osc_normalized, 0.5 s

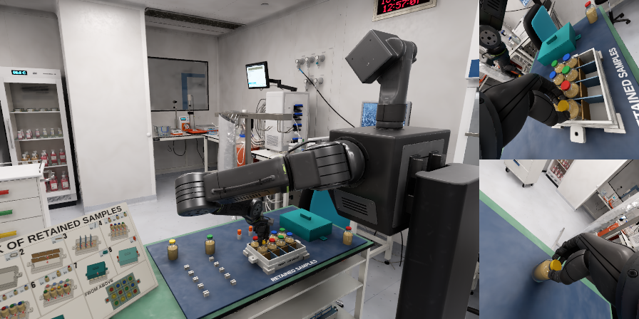R 697 -63 982, 0 0 -100, 100 0 0, 19, tips 13 23 105, 20 54 105, 5 54 106, -9 34 56, -18 33 50. L 411 118 992, 0 0 -100, -50 87 0, 18, tips 13 -22 104, 20 -53 106, 5 -53 105, -8 -35 52, -17 -34 47. Base. Camera -328 695 1515, 82 -53 -22, -54 -84 1

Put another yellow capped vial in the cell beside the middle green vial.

[-0.018, 0.008, 0.159, -0.001, 0.002, 0.098, 0.93, 0.005, 0.023, -0.010, -0.004, 0.005, -0.003, 0.000, 0.005, -0.003, 0.000, 0.000, -0.012, -0.002, 0.000, -0.013, 0.041, 0.035, 0.113, -0.003, 0.003, -0.028, 0.31, -0.001, 0.041, 0.002, 0.001, -0.040, 0.001, 0.000, -0.045, 0.004, 0.000, 0.000, 0.000, 0.000, 0.000, 0.000, 0.000, 0.000, 0.000]
